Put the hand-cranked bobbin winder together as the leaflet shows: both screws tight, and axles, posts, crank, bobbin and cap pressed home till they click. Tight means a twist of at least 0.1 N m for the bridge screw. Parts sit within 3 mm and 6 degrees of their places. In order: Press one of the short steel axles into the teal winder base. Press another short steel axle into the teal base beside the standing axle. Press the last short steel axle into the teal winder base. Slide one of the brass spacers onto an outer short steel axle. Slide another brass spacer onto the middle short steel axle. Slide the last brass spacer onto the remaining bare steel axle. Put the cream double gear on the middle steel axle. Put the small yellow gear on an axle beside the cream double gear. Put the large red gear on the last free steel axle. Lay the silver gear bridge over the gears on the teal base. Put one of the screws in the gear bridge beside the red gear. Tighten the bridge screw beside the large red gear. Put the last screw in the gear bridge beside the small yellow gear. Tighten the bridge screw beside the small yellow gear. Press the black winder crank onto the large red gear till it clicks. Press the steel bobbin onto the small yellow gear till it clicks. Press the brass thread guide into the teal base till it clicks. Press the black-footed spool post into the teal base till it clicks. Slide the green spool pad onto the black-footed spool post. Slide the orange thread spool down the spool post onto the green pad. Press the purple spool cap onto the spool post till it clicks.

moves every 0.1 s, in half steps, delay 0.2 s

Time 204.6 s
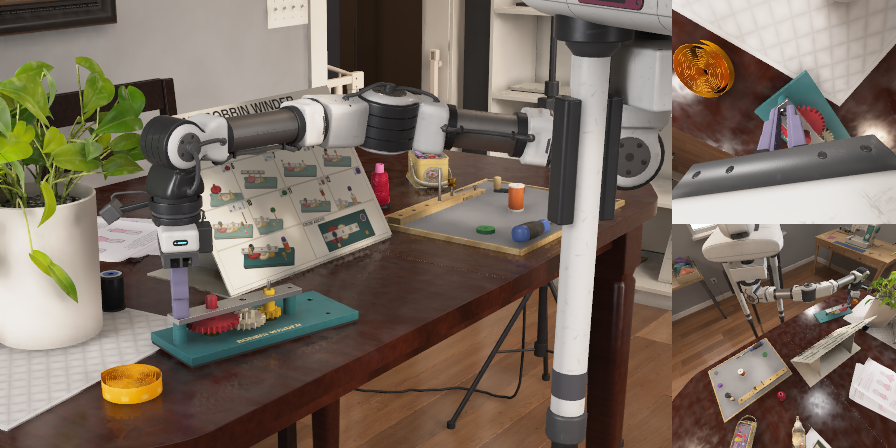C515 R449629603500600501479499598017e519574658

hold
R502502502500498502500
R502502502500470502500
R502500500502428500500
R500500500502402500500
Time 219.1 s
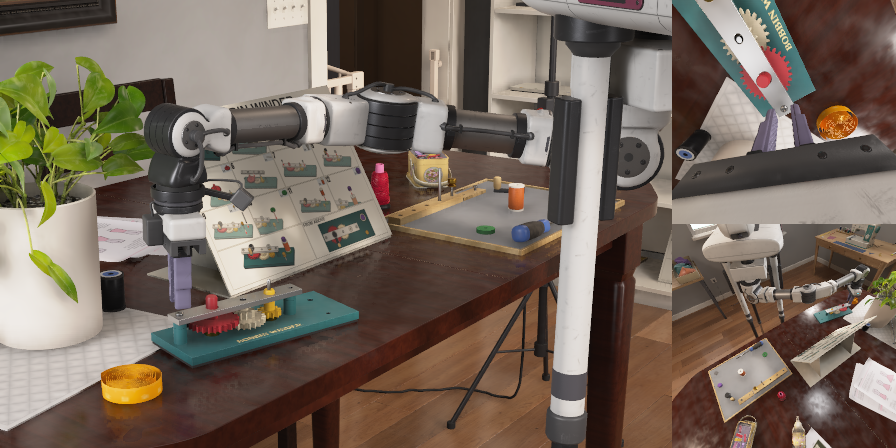C515 R449626603498600501539502408020e519575660

R500500500500500500480
hold
hold
hold
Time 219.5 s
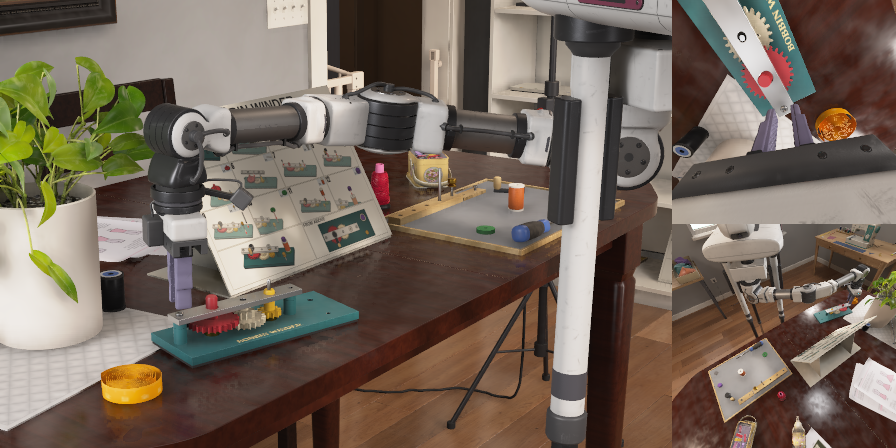C515 R449626603498600501539502408012e519575660

hold
hold
R498506500
R496514499
R496520499
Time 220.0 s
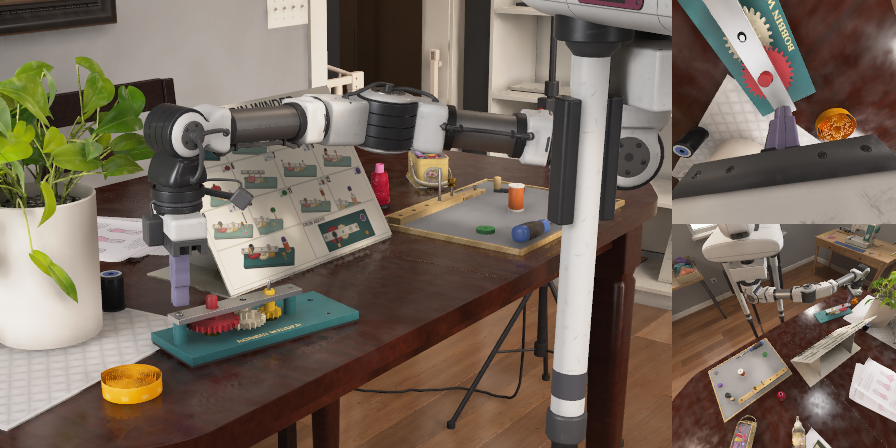C515 R449626603498600501539502408000e519575660

R498518500
R500518500
R500520500
R500524502500500500500
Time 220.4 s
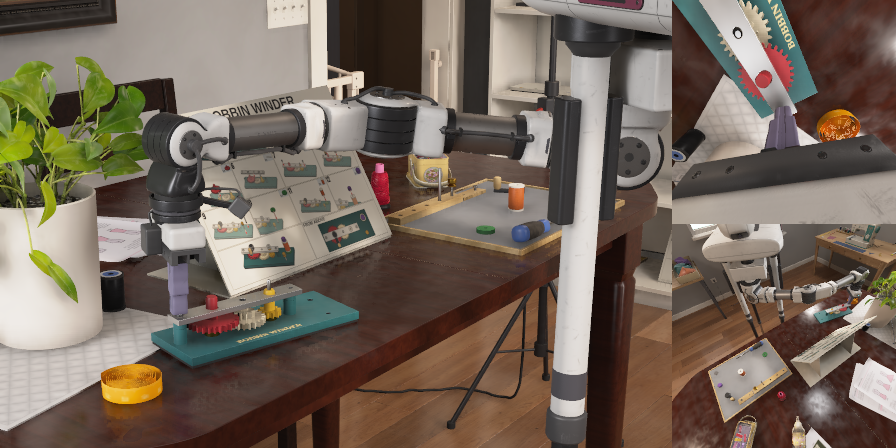C515 R448629603497600501539502408000e519576659

hold
hold
R500538502
R500552502
R499554504
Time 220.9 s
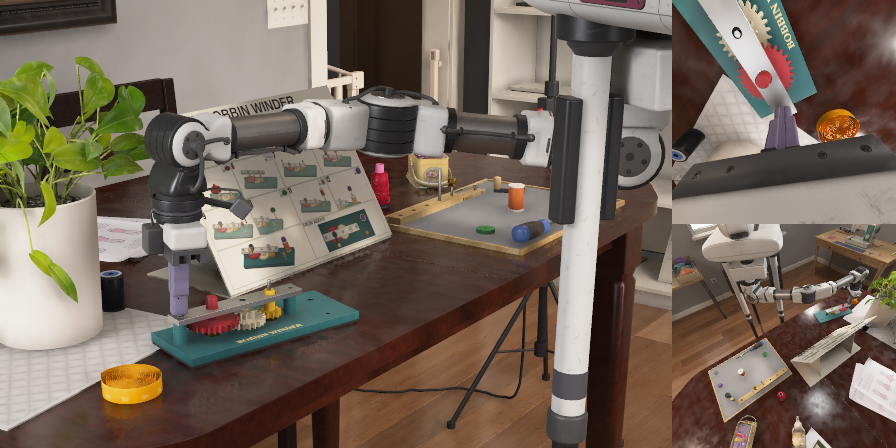C515 R448629603497600501539502408000e519576660

R499554504501506496500
R499554504499532496500
R500554502499558496500
R496506499502482498500
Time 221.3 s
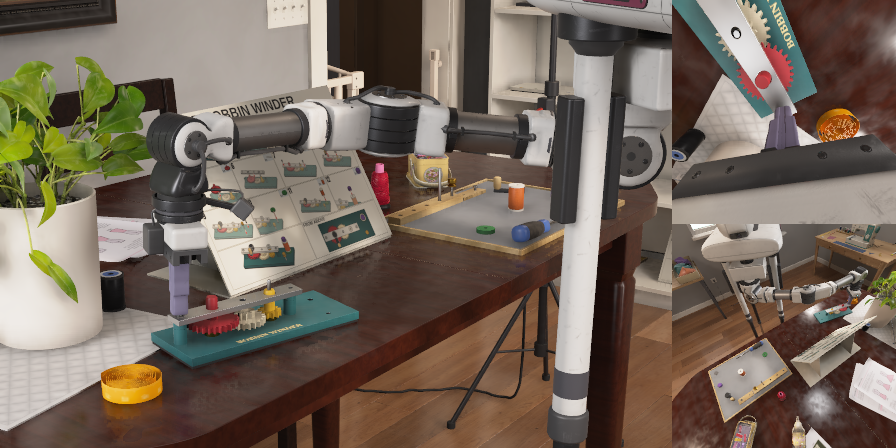C515 R448629603496600500535502406000e519577661

hold
hold
hold
hold
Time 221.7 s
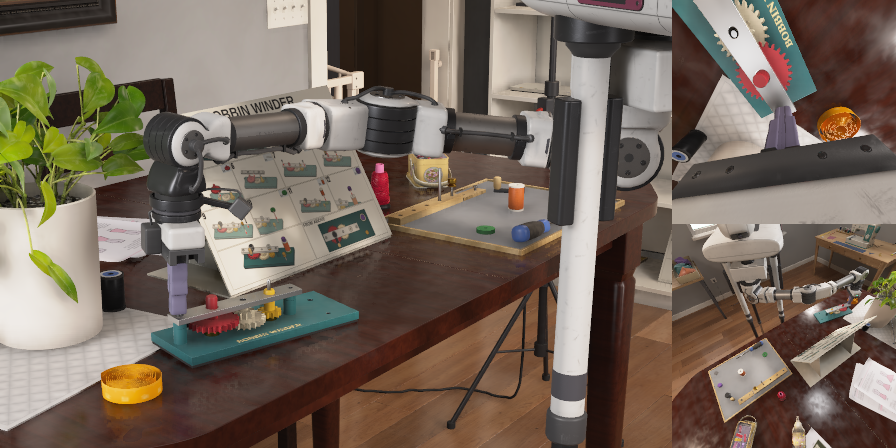C515 R448629602497600501538502407000e519576660

R499504504
R501506506
R501516506
R501528504
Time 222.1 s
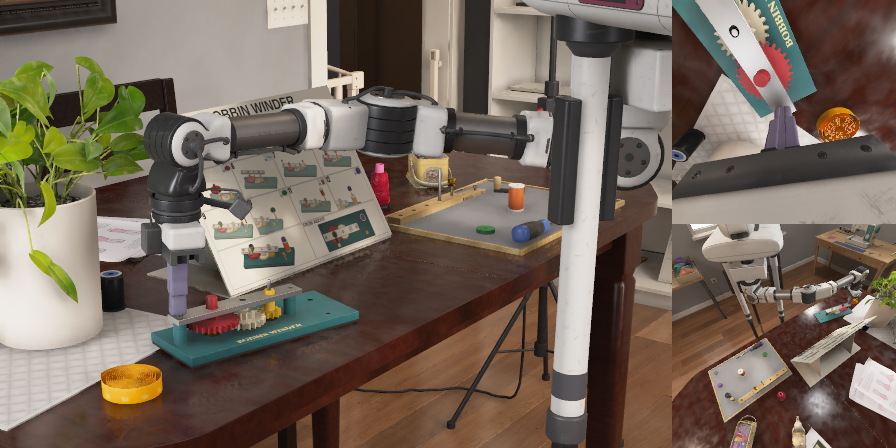C515 R448629602496600500538502407000e519576660

R499540504
R499554506500506498500
R499556506498538498500
R499556506499572496500
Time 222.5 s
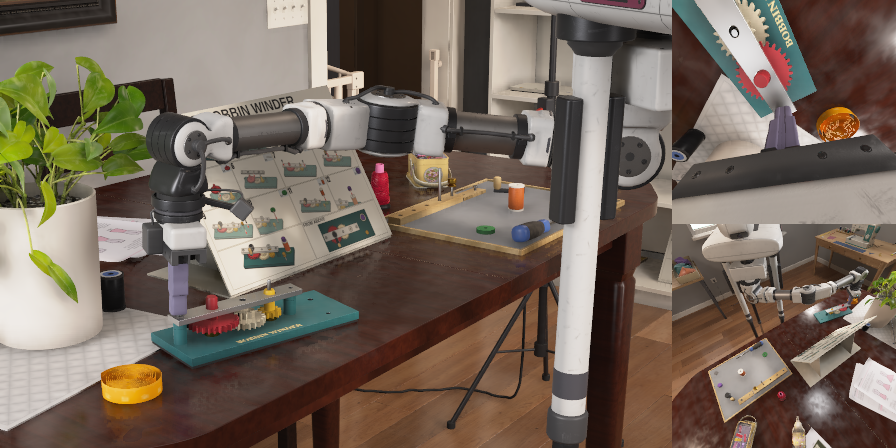C515 R448629602495600500537502407000e519577661

R499556506499588496500
R499556504499590496500
R500556502496592497500
R500556502496592497500
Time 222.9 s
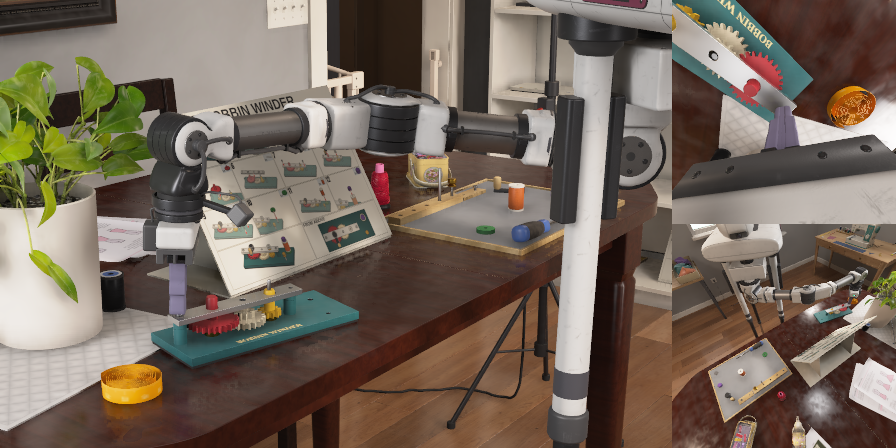C515 R448629603494600500488499401000e519576661

R500556500496590497500
R500556498497590495500
R500556498496592497500
R499556496496592497500
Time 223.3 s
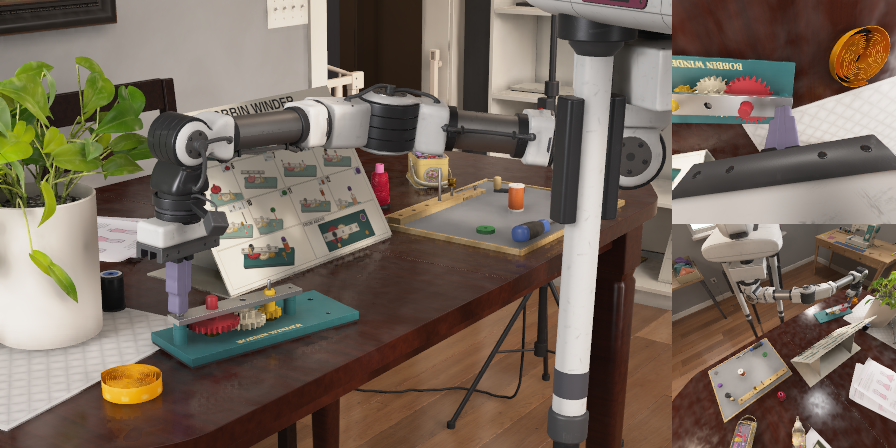C515 R448629604495600500429496429000e519576661

R499556496496592497500
R497556493496584497500
R497556493498554498500
hold
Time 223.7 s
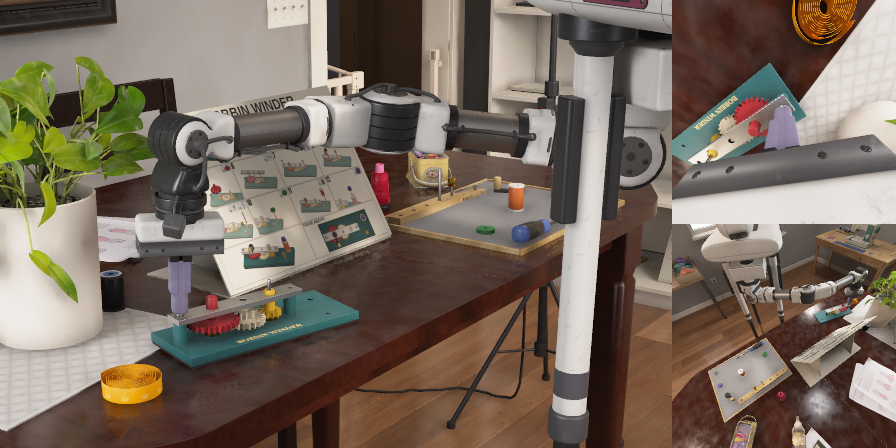C515 R449629604495600501401495488000e519576661

R495556493
hold
R495552493
R495530493
R497504495500502498525
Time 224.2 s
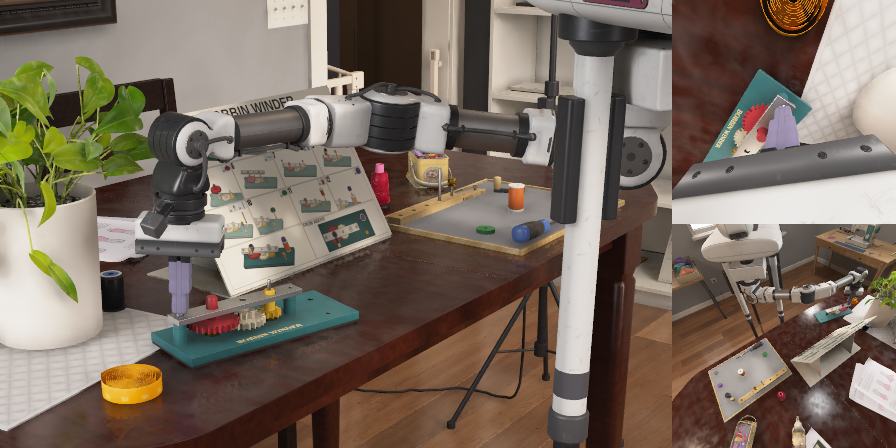C515 R449629604495600501400495504000e519575661

R506472511498504500500
R520446533498508502500
R538450565500514500500
R550476586500518500500
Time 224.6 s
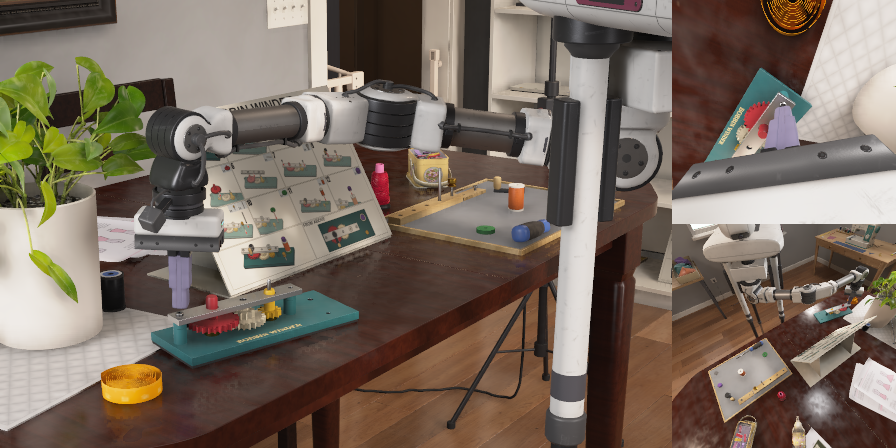C515 R450623607496600501400496507009e520572666

R555490595500520498500
R556490595498520498500
R557490593498520498500
R556492595500520498500
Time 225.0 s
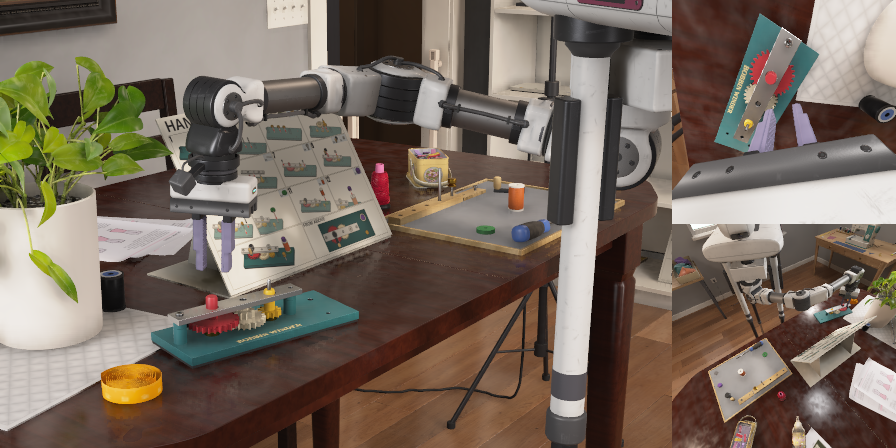C515 R462619626496600501402496521025e525567691

R556492595500520498500
R556492595500520498500
R556492595500520498500
R556496595500520498500e564500580
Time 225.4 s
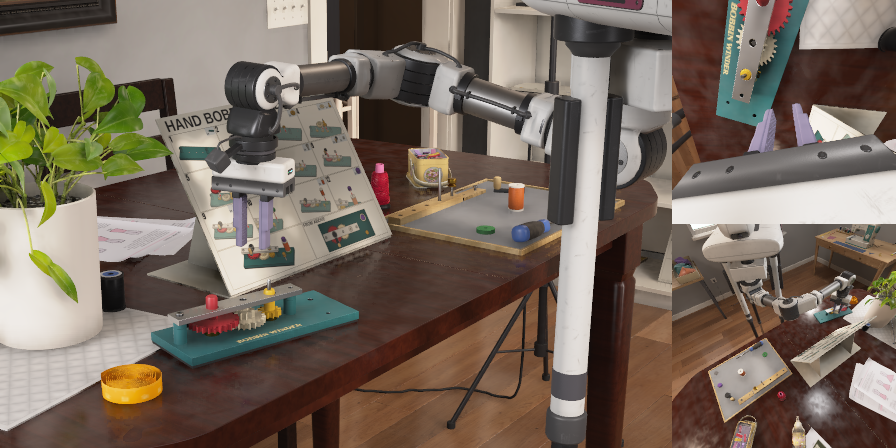C515 R474617646497600502406496535025e537564711

R556498595500520498500
R556500595498520498500
R556500595498520498500
R556502595500520498500
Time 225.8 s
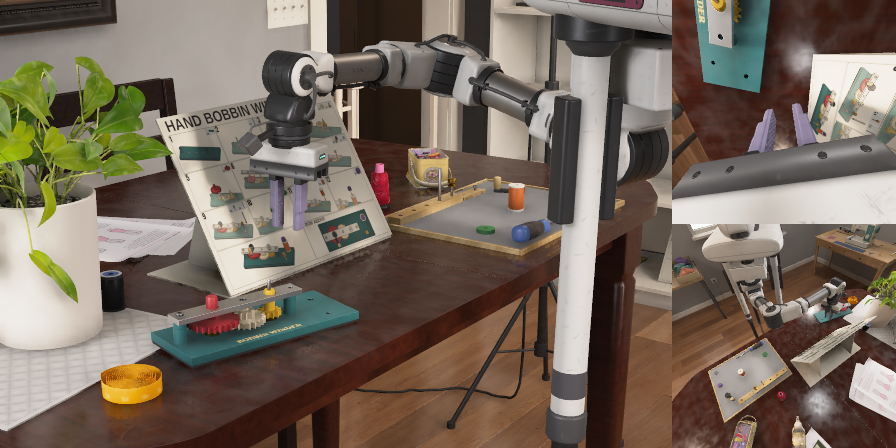C515 R486616667497600502413497548025e552564728

R555502595500518498500
R555500595500518498500
R555500595500520498500
R557500593500520498500
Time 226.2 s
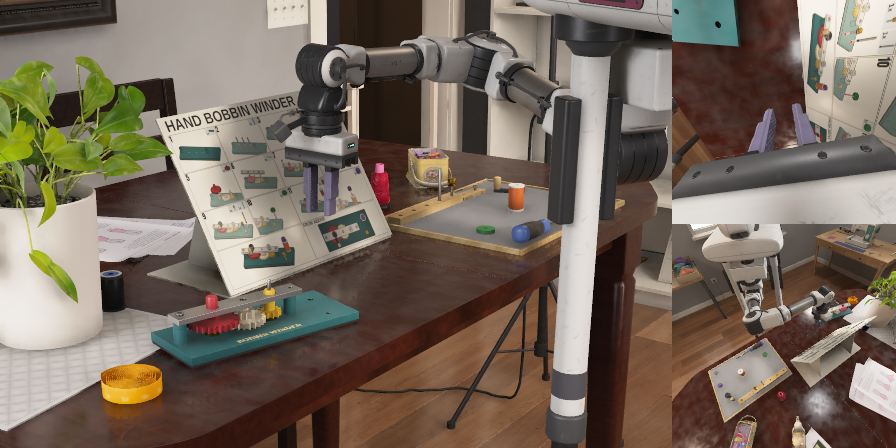C515 R498616687498600502420498560025e570564741

R557500593500520500500
R555502593500520500500
R555502595500520498500
R555500595500518498500
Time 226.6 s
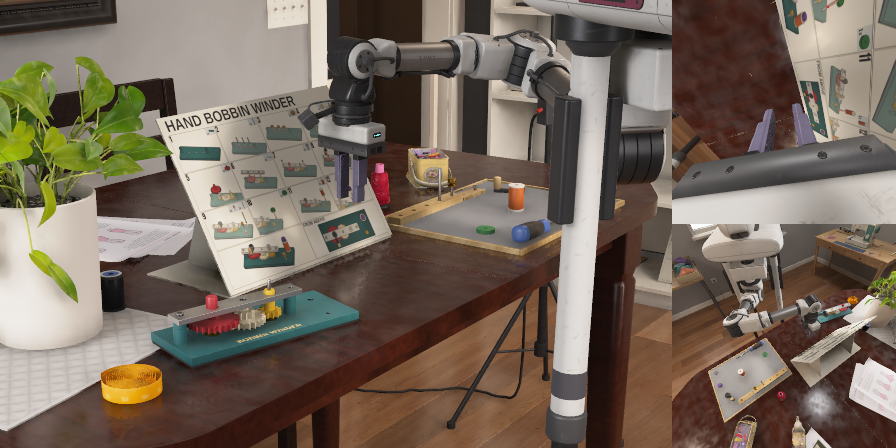C515 R510616707498600502430498572025e591565748

R557500593500518498500
R557502593500520500500
R555502593500520500500e577516503
R555500595500520498500
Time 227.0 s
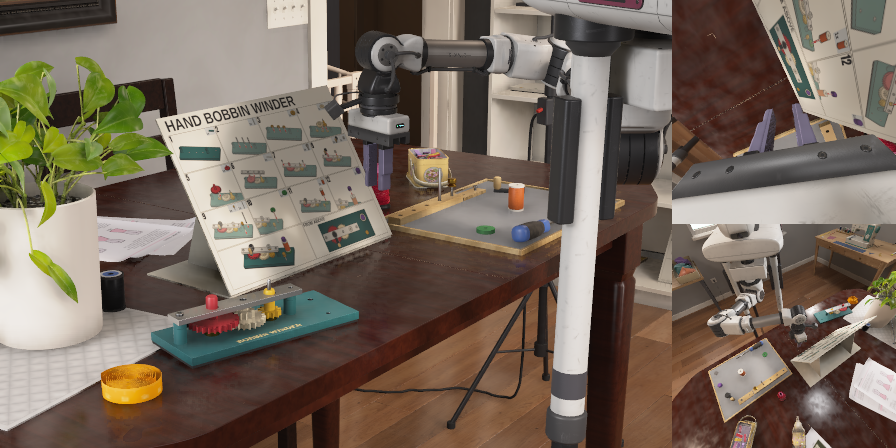C515 R523616727499600501441498581025e609567750

R555502595500520498500
R555504593500520500500
R557504593500518500500
R556504595500518500500
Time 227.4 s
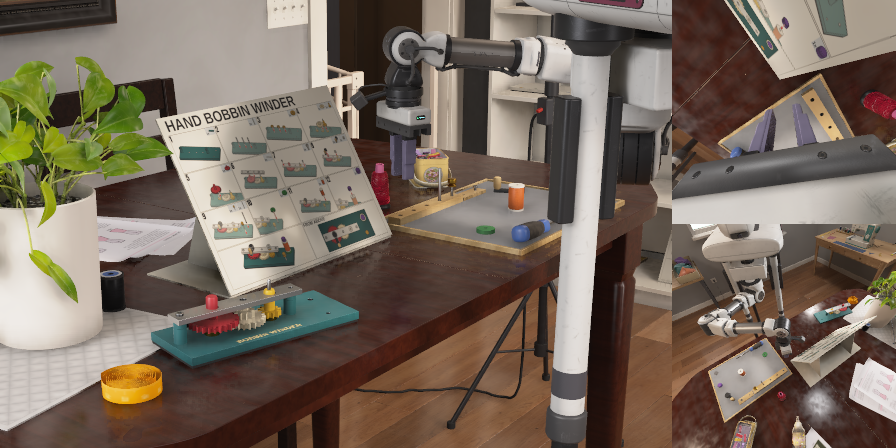C515 R534617748500600501454499589025e624570749

R555504595500520498500
R555504593500520498500
R555504593500520500500
R557504593502520500500
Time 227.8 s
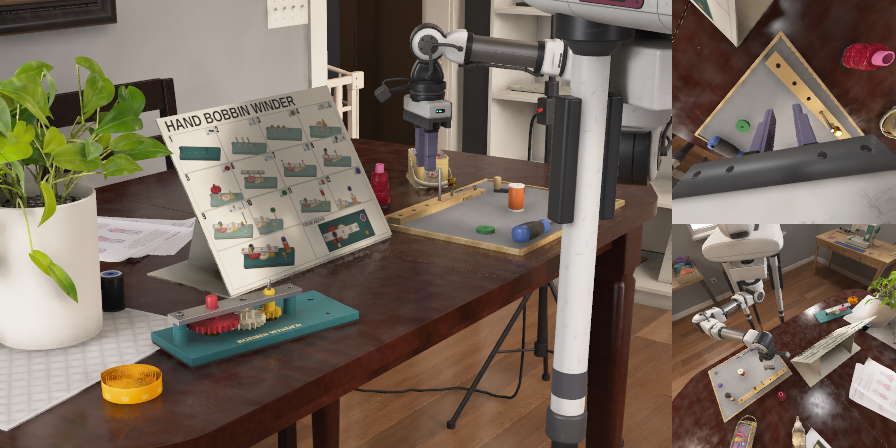C515 R547617768500600500467500595025e633571748

R555504593502518500500
R555508593500518500500
R553518592500520500500
R553528590500520498500
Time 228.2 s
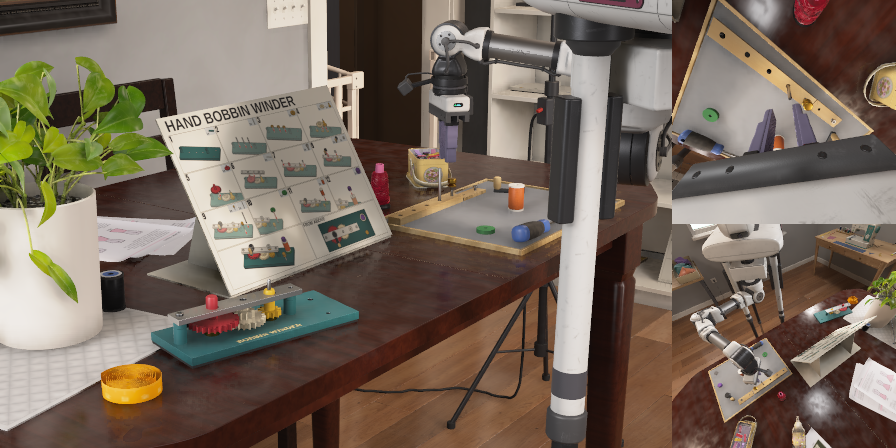C515 R559619788500600500481500598025e638572746

R551534584500516498500
R544536576502514500500
R535530560502512500500
R524522544502510500500
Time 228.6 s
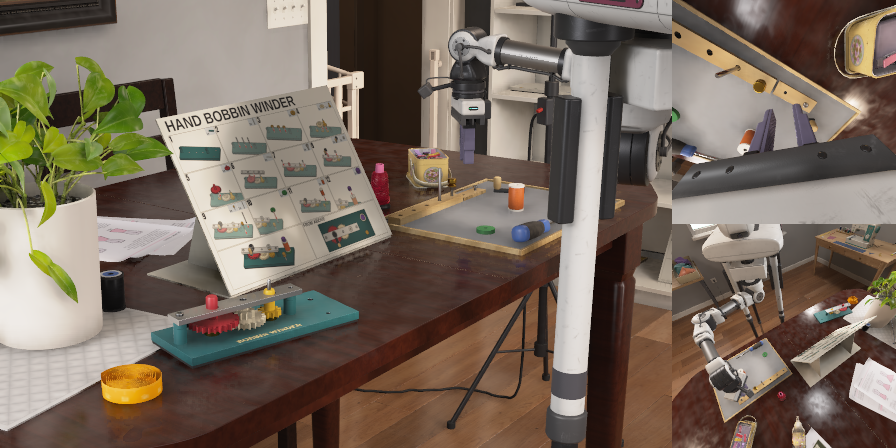C515 R570625806500600500494500600025e637576747

R510510522
R503504507
hold
hold
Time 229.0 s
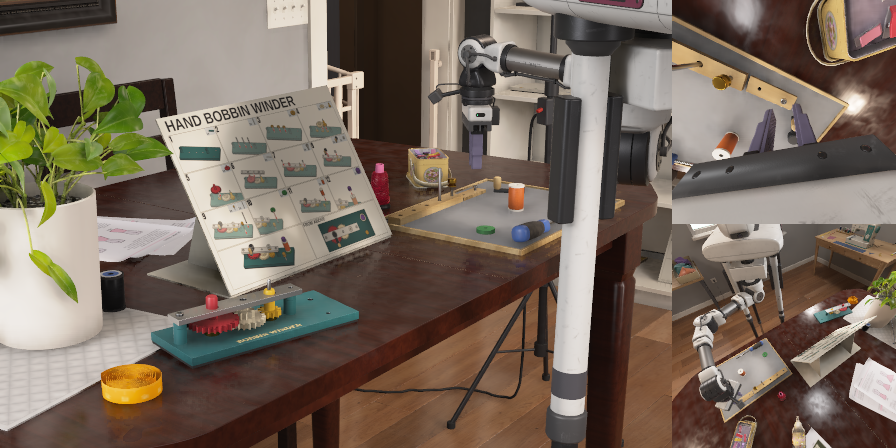C515 R573628812500600500498500600025e636577748

R500524500
R500550500
R500556500
R500544500
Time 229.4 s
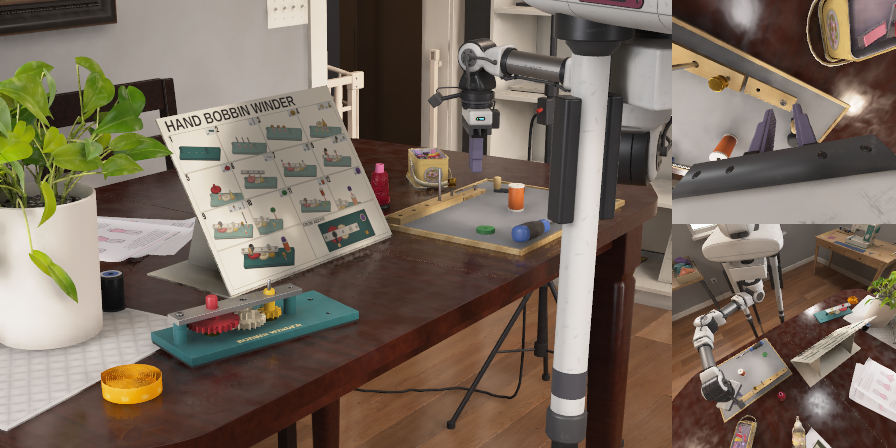C515 R573634812500600500498500600025e636580748

R500526500
hold
R498500500
R498500500500500500475
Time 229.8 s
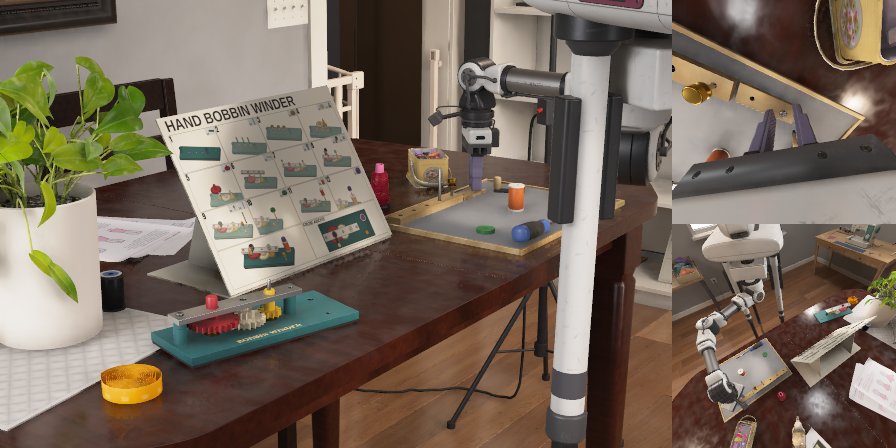C515 R573640812500600500498500600025e637583748

hold
hold
hold
hold
hold
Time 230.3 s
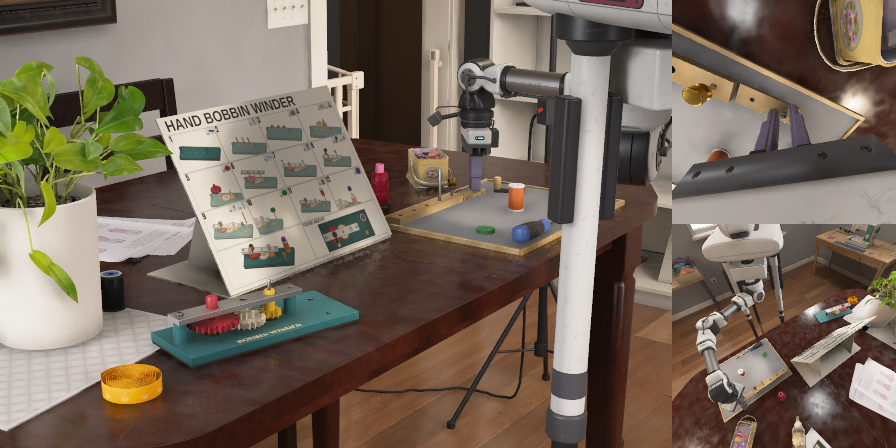C515 R573640812500600500498500600010e636583748

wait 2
R500472498
R497446493500498500500
R487430471500486500500e505472497
R474430446498472500500
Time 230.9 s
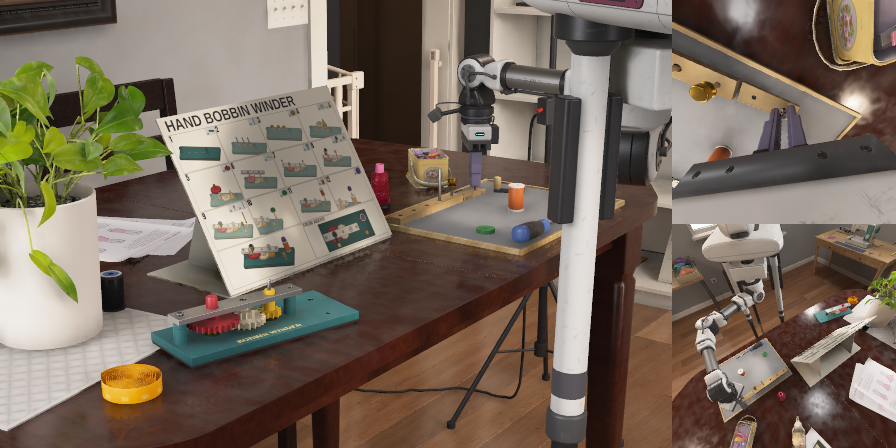C515 R573634811500600501498499600010e637580748

R464436425498462500500
R460444414498456500500
R457454408500452500500
R454462405498450498500
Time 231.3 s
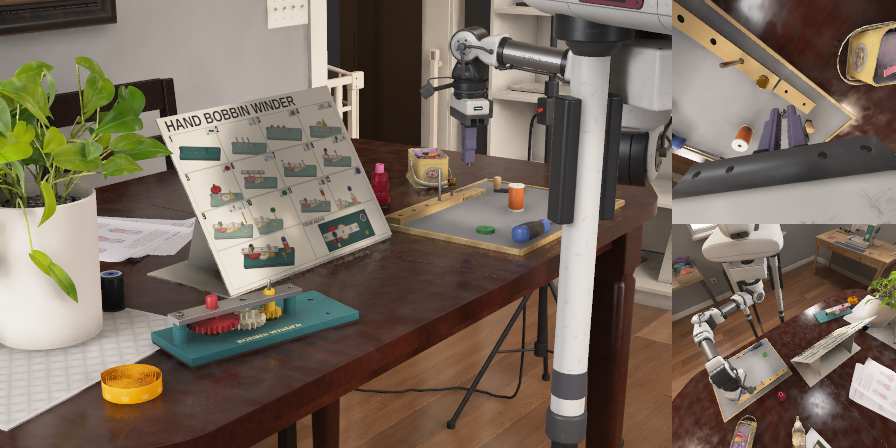C515 R566620797500600500472500596010e639574746

R452476403498450500500
R451490398498448500500
R451496398498446500500
R449498398498446500500
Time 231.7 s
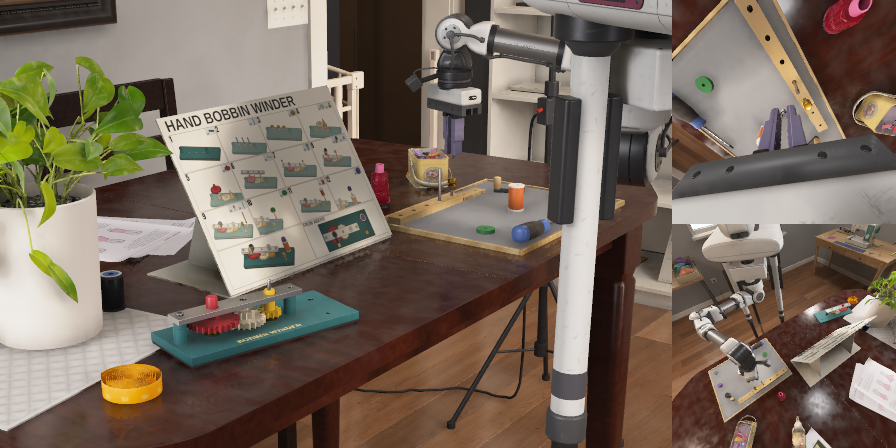C515 R556614776501600501439500579010e639571746

R449498398498448500500e472488507
R451496398500448500500e467470504
R451496398500448500500e462474505
R451496398498448500500
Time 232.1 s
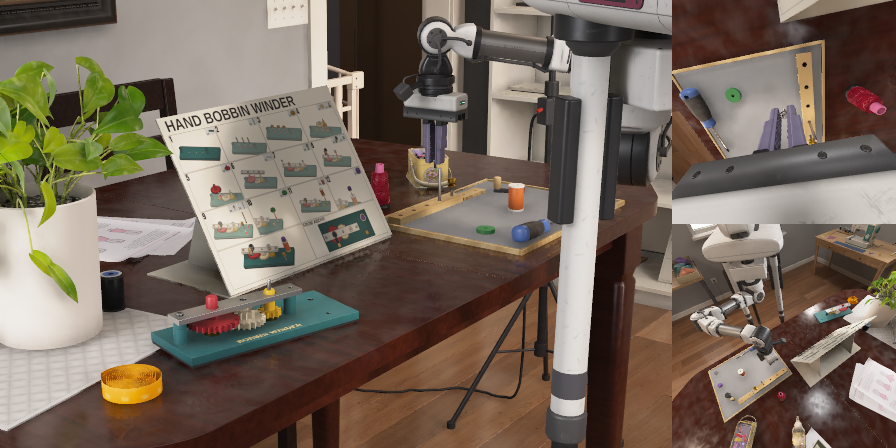C515 R545614754501600501413500549010e633568747

R451498398498448500500
R451498398498448500500
R451498398500448500500
R451498398500448500500
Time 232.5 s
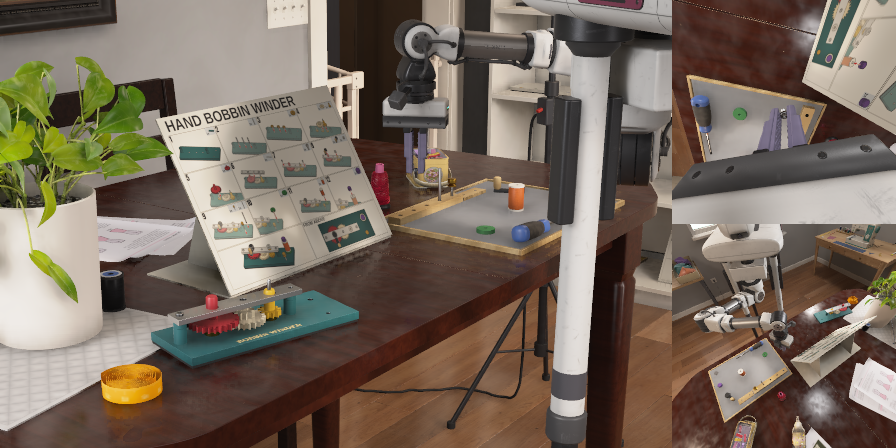C515 R534613732501600501401501512010e621566749

R451500398500448500500
R451502400498448500500
R451500398498448500500
R451500398500448500500
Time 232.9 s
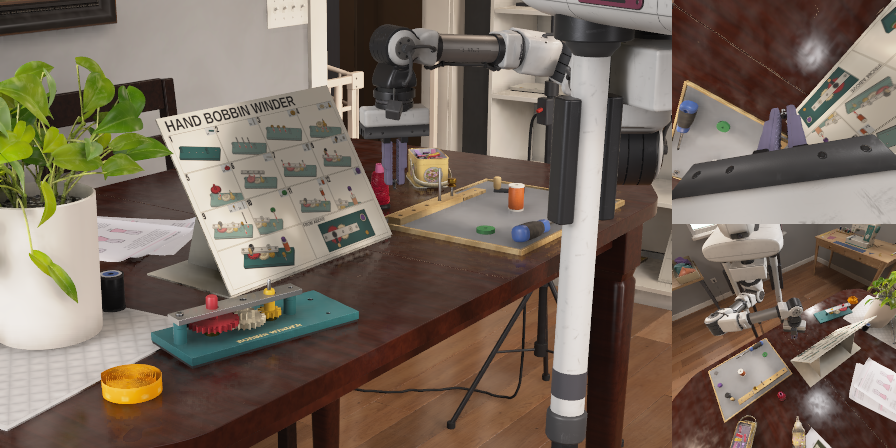C515 R524613710501600502404501473010e603565749

R451500398500448500500
R451500398500448500500
R451500398500448502500
R451500400500448502500
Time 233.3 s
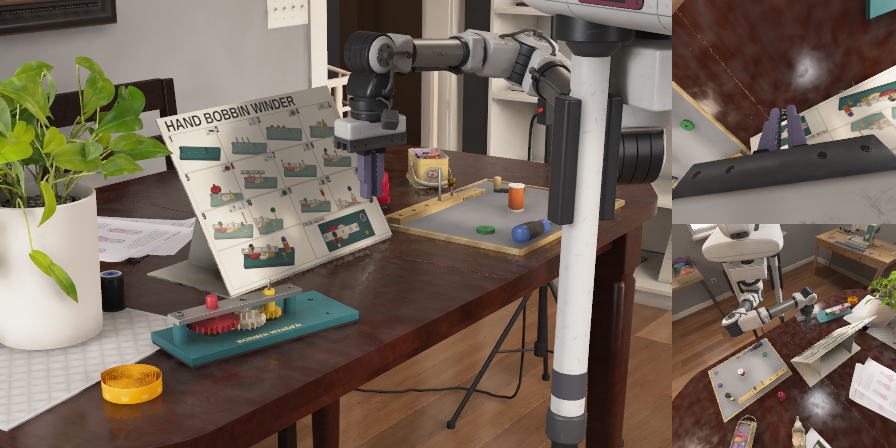C515 R513613688501600502422502438010e581564745

R451500400500448500500
R451500398500448500500
R451504398500448502500
R453508401500448502500
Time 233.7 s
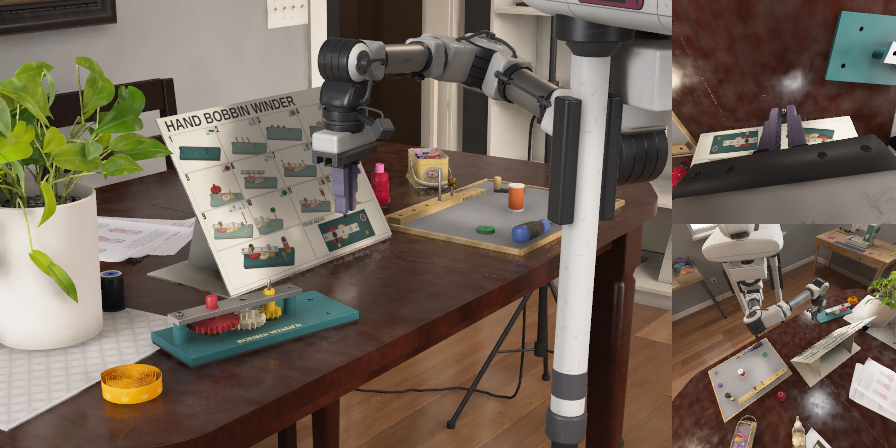C515 R502613666500600502452502413010e559564734

R453512401500448500500
R451516400500448500500
R454518403500450502500
R458522414500456502500
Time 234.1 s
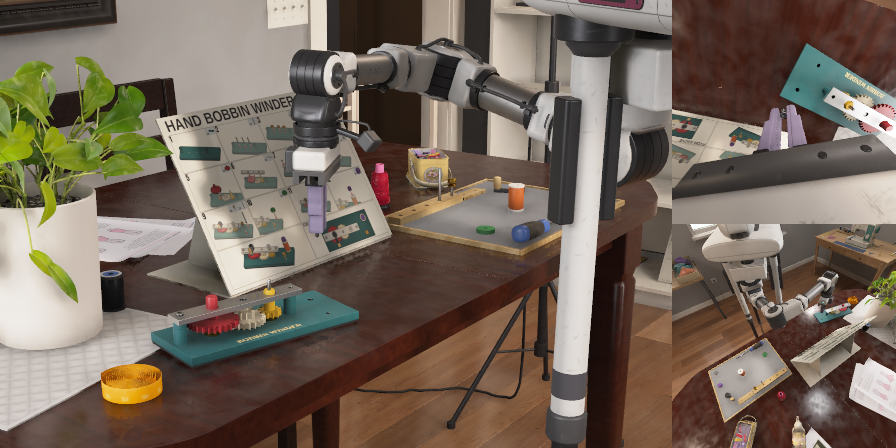C515 R492615645500600502489502401010e541566718

R471530441498470502500
R484534468498482502500
R494524489
hold
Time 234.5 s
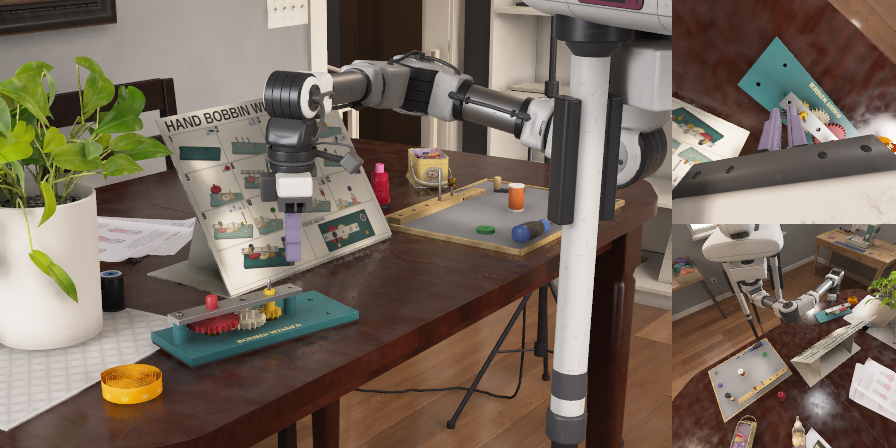C515 R485621631499600501514502401010e532570707

R500500500
R500500500
hold
R500506500
R500510498
R500512498
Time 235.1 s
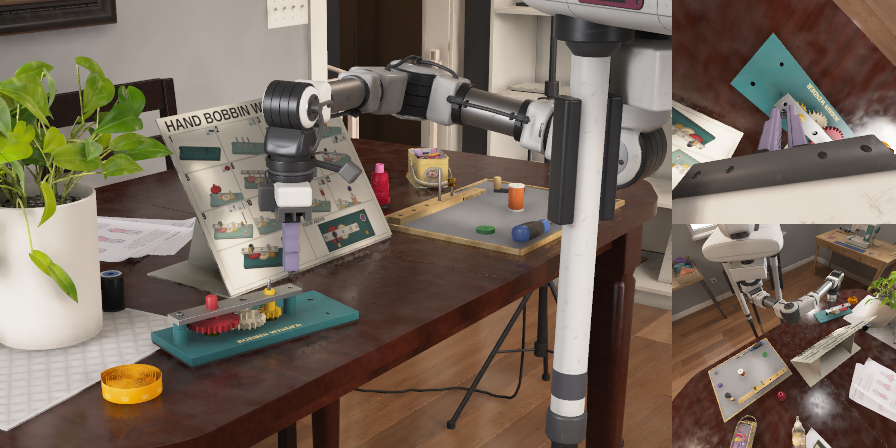C515 R485623631498600501514501401010e532571707

R500512500
R500512500
R500510500
R500510498
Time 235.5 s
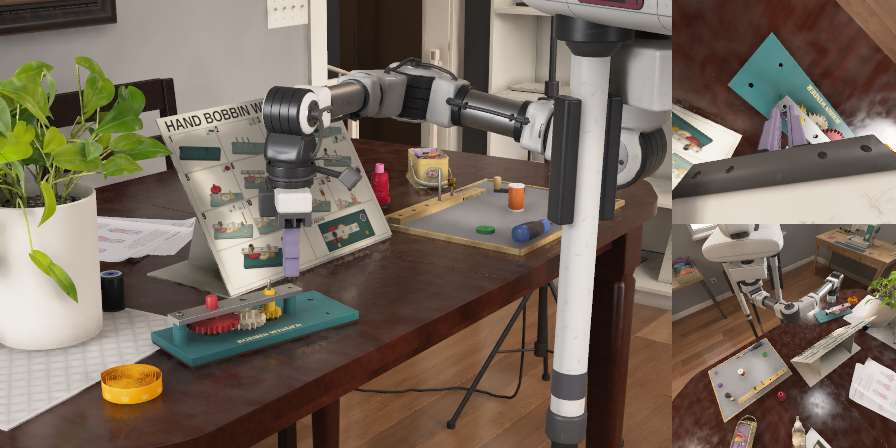C515 R485625631498600501514501401010e532572707

R500512500
R500512500
R500512500
R500512500
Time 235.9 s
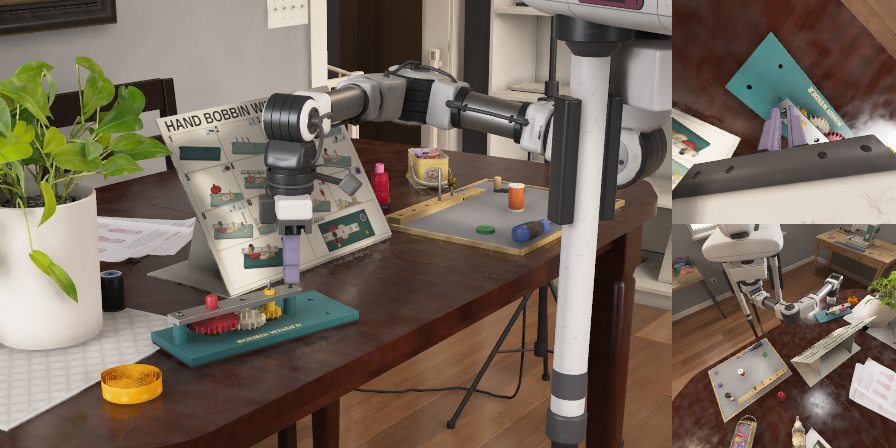C515 R485628630498600501514501401010e532574707

R500512500
R500510500502500498500
R500500500500500500500
hold
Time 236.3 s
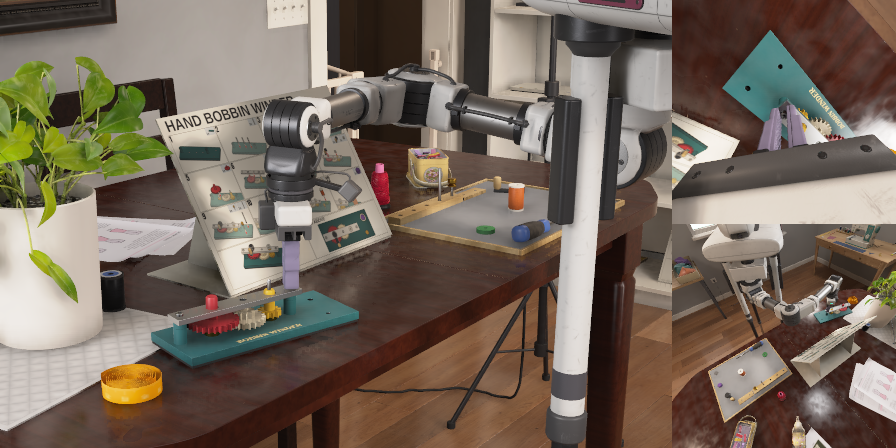C515 R485629631498600501514501401010e532574707

hold
hold
hold
hold
